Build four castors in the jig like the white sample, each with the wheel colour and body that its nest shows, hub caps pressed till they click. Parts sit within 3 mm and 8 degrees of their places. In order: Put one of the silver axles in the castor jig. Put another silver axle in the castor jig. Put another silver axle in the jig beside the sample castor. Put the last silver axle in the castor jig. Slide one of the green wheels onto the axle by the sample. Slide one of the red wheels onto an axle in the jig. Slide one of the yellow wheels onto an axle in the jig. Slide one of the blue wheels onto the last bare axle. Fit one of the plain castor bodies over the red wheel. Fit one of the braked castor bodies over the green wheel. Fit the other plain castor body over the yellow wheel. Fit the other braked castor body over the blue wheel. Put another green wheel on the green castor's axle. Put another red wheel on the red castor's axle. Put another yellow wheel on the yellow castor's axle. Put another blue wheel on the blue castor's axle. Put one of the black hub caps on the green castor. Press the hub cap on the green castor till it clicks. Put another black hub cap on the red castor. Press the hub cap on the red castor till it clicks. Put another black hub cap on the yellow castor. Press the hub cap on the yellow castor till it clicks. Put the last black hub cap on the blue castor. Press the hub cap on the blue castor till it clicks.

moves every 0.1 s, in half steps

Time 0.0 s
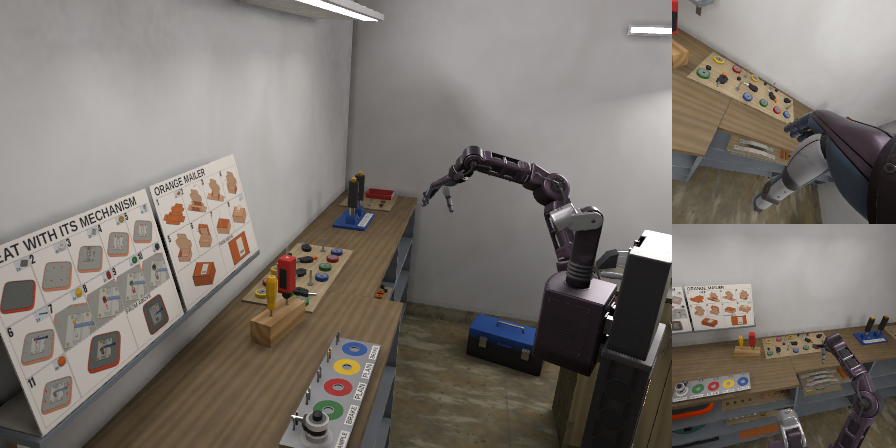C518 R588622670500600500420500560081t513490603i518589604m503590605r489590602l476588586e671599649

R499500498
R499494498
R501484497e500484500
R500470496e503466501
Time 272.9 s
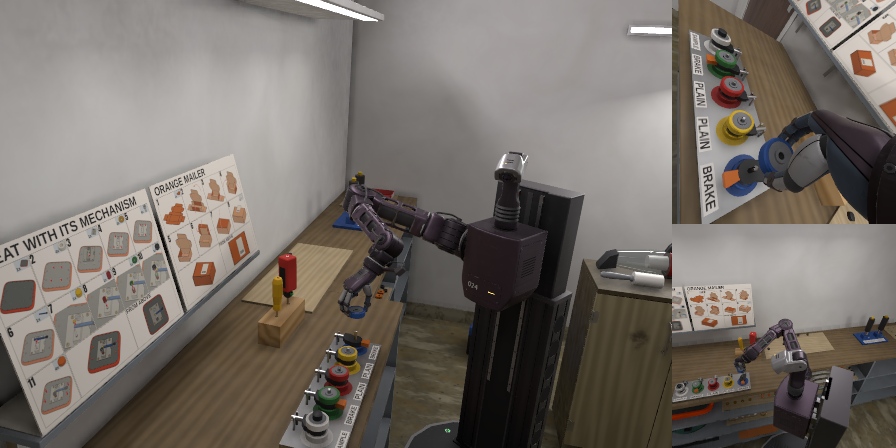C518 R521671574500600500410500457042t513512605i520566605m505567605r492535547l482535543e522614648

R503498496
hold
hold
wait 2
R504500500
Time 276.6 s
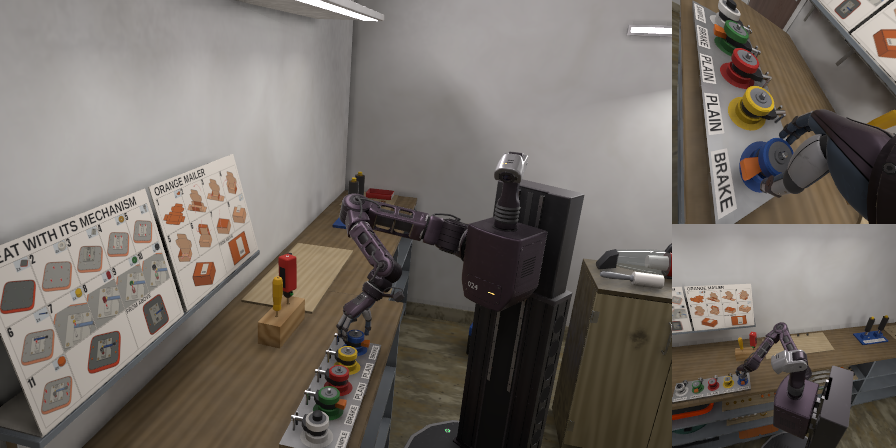C518 R521690574500600500410500457056t513505605i521574605m505574606r492534549l482534545e519621643

R502486499l500499504
R501466502
R494452519t500511500i499489500m500488500r500500503l501499503
R478452546
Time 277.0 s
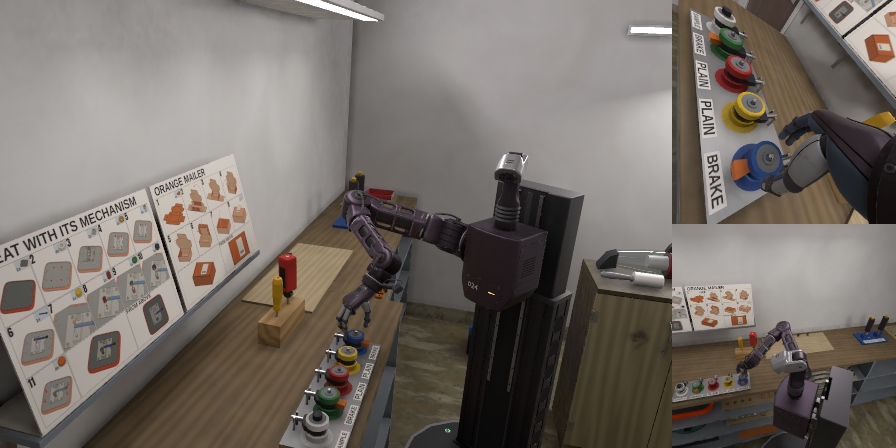C518 R520683576500600500410500457047t513509605i520569605m505569606r492533555l482533549e520618647

R462464572t500510500i500493500m500493500e532504600
R453484590t500503499i500496500m500497499
R452498597i500499500m500497499
R450504598t500507498i499495499m500494498r500501499l500501499
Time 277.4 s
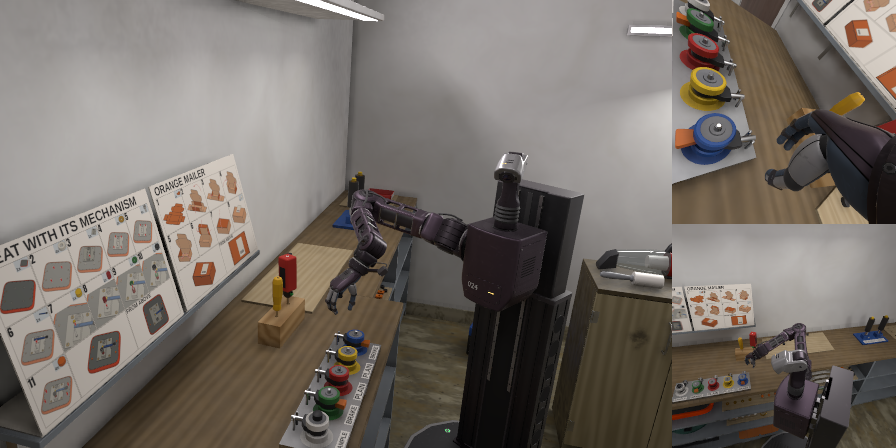C518 R510680595501600499410500457035t513515604i520563605m505562605r492533556l483532550e528624670

R449504599t500503500i500498500m500498500r500501500
R450506598t501511498i500494499m500495499r500501498l500500498
R449506599t500497501i501502501m500503501r500500501l500500501
R448506602e567548558
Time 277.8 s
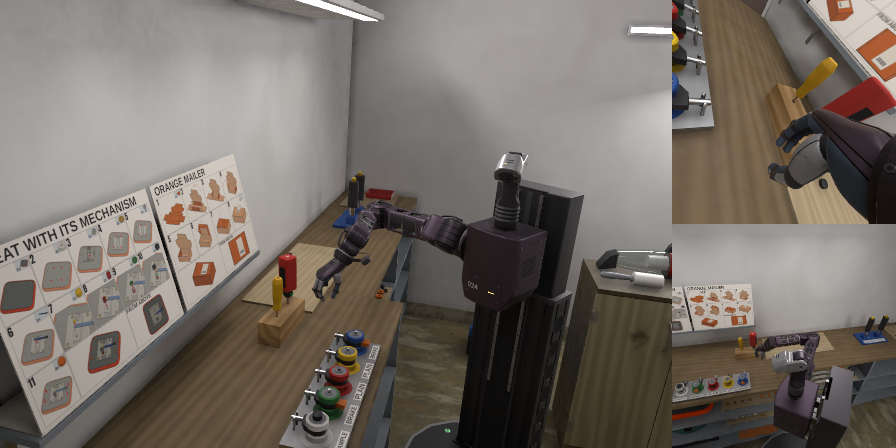C518 R499681616501600499410500457026t513521604i520560605m505560605r492534555l482533550e542637689

R449506599l500500501
R449506599
R449504599
R447504600e534520519
